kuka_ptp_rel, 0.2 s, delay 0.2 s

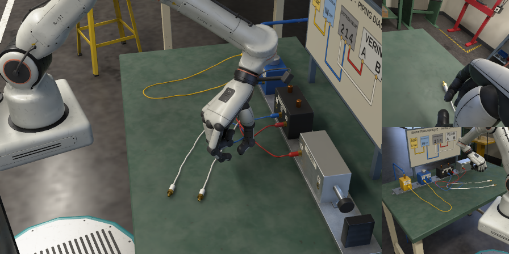R joints 30 40 84 -60 99 126, 476 -405 927, 4 -19 -98, -99 -15 -1, 8, tips 25 46 155, 25 88 157, 9 61 105, -14 57 94, -31 55 84. Torso joints 538. Base. Camera -40 -1322 1778, 32 75 -58, 91 -42 -4

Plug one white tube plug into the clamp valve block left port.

PTP_REL {A1 3.14, A2 1.51, A3 -1.16, A4 3.76, A5 3.85, A6 6.33}
